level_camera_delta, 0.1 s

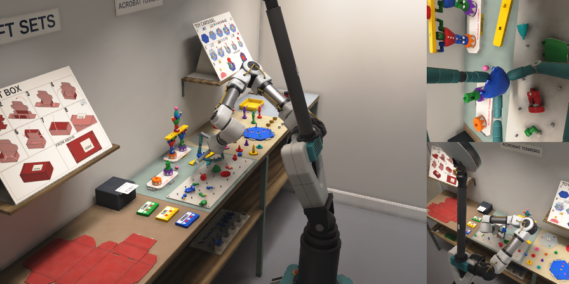R -67 940 1936, -52 70 49, 33 70 -64, 30, tips 0 -20 166, 20 11 167, -19 11 167. Camera 1002, 0 40 91, 100 0 0

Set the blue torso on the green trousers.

R443487492521488510485t500502499i495498498m505499499
